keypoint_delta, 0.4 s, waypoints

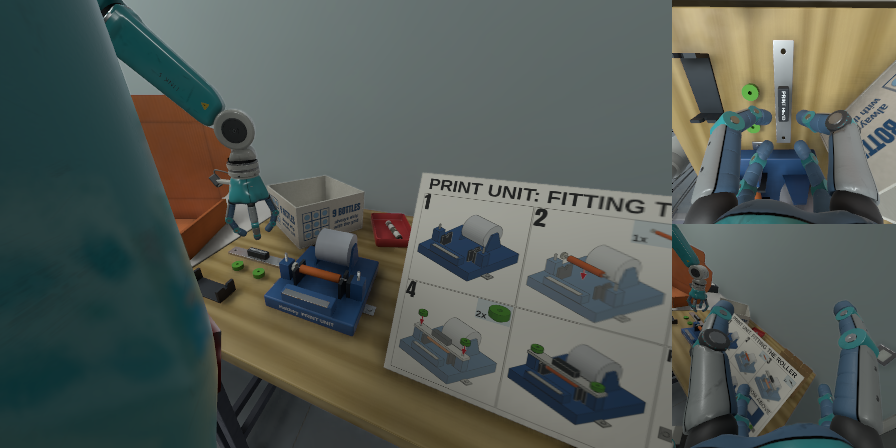R 385 -88 -18, -21 7 97, 92 36 18, 126, tips 0 -73 123, 72 0 123, 0 72 123, -72 0 123. L -185 248 455, 1 100 1, -39 0 92, 40, tips 0 27 123, 27 0 123, 0 -27 123, -26 0 123. Base. Head 54 27. Camera 334, 0 46 89, 100 0 0

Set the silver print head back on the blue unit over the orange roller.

R500500500 L495543502497501505500501497t500500500i500500500m500500500r500500500 B500500500 E499499
